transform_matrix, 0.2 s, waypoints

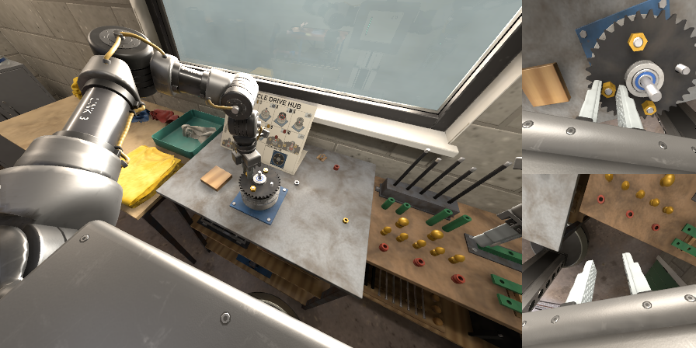R 430 -360 251, 0 0 -100, 54 -84 0, 39. L 493 233 131, 0 0 -100, -59 -81 0, 22. Base. Head 22 49. Camera 122 29 606, 61 25 -75, 38 -92 0
right matrix: 0.839 0.543 0.003 0.430 0.543 -0.839 -0.002 -0.360 0.002 0.003 -1.000 0.251; gripper: 0.039
left matrix: 0.807 -0.591 0.000 0.493 -0.591 -0.807 0.002 0.233 -0.001 -0.002 -1.000 0.131; gripper: 0.022
base: 0.000 0.000 0.000
head: 0.391 0.852

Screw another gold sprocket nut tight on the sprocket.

right matrix: 0.839 0.543 0.003 0.430 0.543 -0.839 -0.002 -0.360 0.001 0.003 -1.000 0.251
left matrix: 0.814 -0.581 0.000 0.494 -0.581 -0.814 0.002 0.234 -0.001 -0.002 -1.000 0.131; gripper: 0.000
head: 0.386 0.851
